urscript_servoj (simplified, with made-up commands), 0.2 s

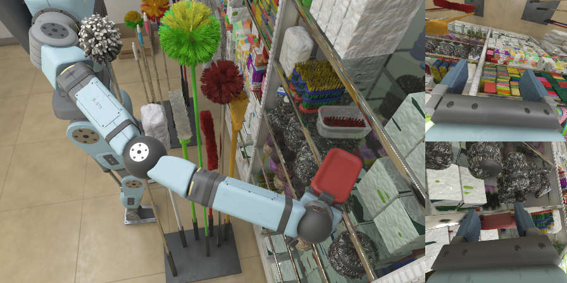R joints 67 58 -54 32 117 -76 -80, 702 -759 1252, 53 51 -68, -69 72 0, 62. L joints 124 3 -88 76 122 -101 77, 504 -86 1627, 0 0 -100, 0 100 0, 94. Torso joints 560. Camera 366 -1038 1973, 10 59 -80, 99 -17 0
right: servoj([1.1625, 1.0130, -0.9505, 0.5556, 2.0461, -1.3274, -1.4007])
right: rq_move(87)
left: servoj([2.1611, 0.0610, -1.5287, 1.3331, 2.1341, -1.7689, 1.3440])
left: rq_move(0)
set_torso([0.560])

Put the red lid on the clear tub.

right: servoj([1.1629, 1.0126, -0.9508, 0.5540, 2.0460, -1.3274, -1.4009])
left: servoj([2.1607, 0.0605, -1.5288, 1.3321, 2.1339, -1.7691, 1.3433])
